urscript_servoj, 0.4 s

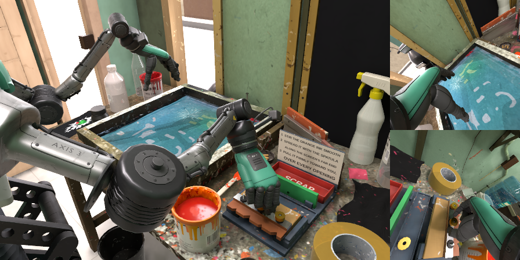R joints 57 40 -61 77 34 -109 127, 524 -351 77, -1 1 -100, -18 -98 -1, 18, tips 15 24 124, 15 70 125, 7 44 74, -10 41 66, -22 39 60. L joints 38 7 -18 107 5 -99 20, 556 125 234, 0 0 -100, -100 0 0, 96, tips 15 12 123, 21 -106 124, 4 -106 125, -13 -107 122, -28 -104 102. Torso joints 259. Base. Camera 118 -705 597, 48 72 -51, 81 -58 -7
servoj([0.9924, 0.7027, -1.0587, 1.3424, 0.5871, -1.8977, 2.2188]) # right
rq_move(207) # right
set_thumb([0.015, 0.024, 0.124]) # right
set_index([0.015, 0.070, 0.125]) # right
set_middle([0.007, 0.044, 0.074]) # right
set_ring([-0.010, 0.041, 0.066]) # right
set_little([-0.022, 0.039, 0.060]) # right
servoj([0.6586, 0.1254, -0.3189, 1.8612, 0.0888, -1.7312, 0.3447]) # left
rq_move(0) # left
set_thumb([0.015, 0.012, 0.123]) # left
set_index([0.021, -0.106, 0.124]) # left
set_middle([0.004, -0.106, 0.125]) # left
set_ring([-0.013, -0.107, 0.122]) # left
set_little([-0.028, -0.104, 0.102]) # left
set_torso([0.259])
set_base([0.000, 0.000, 0.0000])

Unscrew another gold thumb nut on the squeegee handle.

servoj([0.9910, 0.7065, -1.0573, 1.3494, 0.5888, -1.8969, 2.2195]) # right
rq_move(223) # right
set_thumb([0.015, 0.029, 0.124]) # right
set_index([0.015, 0.065, 0.125]) # right
set_ring([-0.010, 0.041, 0.065]) # right
set_base([0.000, 0.000, -0.0003])
